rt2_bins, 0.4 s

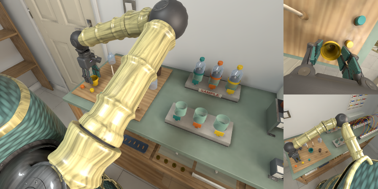R 523 254 66, 0 -1 -100, -99 -14 0, 57. Camera 120 -429 627, 56 45 -70, 59 -81 -5

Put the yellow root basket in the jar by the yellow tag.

0 135 77 155 128 128 128 136
